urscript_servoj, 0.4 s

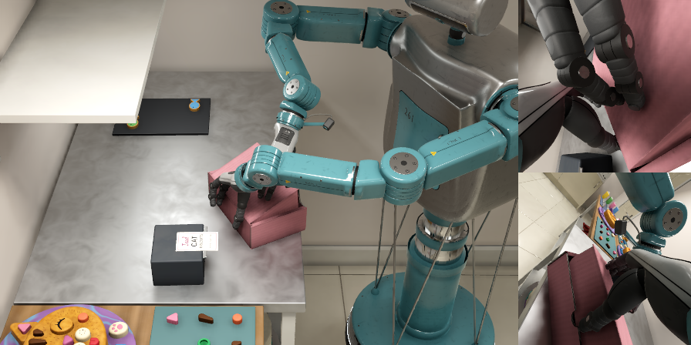R joints 105 31 -103 112 48 -51 51, 530 -24 978, 26 -3 -97, 68 71 16, 96, tips 16 -10 123, 22 108 123, 4 106 125. L joints 88 5 -78 46 95 -54 -57, 651 -24 933, 27 0 -96, -9 100 -2, 76, tips 15 -2 124, 21 -93 125, 4 -92 125. Torso joints 281. Base. Camera 1133 1157 2015, -34 -72 -60, -90 43 0
servoj([1.8356, 0.5324, -1.7963, 1.9495, 0.8445, -0.8949, 0.8822]) # right
rq_move(0) # right
set_thumb([0.016, -0.010, 0.123]) # right
set_index([0.022, 0.108, 0.123]) # right
set_middle([0.004, 0.106, 0.125]) # right
servoj([1.5308, 0.0839, -1.3611, 0.8000, 1.6598, -0.9447, -0.9930]) # left
rq_move(54) # left
set_thumb([0.015, -0.002, 0.124]) # left
set_index([0.021, -0.093, 0.125]) # left
set_middle([0.004, -0.092, 0.125]) # left
set_torso([0.281])
set_base([0.000, 0.000, 0.0000])

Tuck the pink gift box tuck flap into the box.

servoj([1.9143, 0.4132, -1.8485, 1.8748, 1.0373, -1.0110, 0.8130]) # right
rq_move(36) # right
set_thumb([0.013, -0.006, 0.124]) # right
set_index([0.022, 0.097, 0.127]) # right
servoj([1.5315, 0.0840, -1.3604, 0.7993, 1.6608, -0.9464, -0.9981]) # left
rq_move(55) # left
set_thumb([0.016, -0.001, 0.124]) # left
set_index([0.022, -0.092, 0.126]) # left
set_middle([0.004, -0.091, 0.125]) # left
set_base([0.000, 0.000, -0.0002])
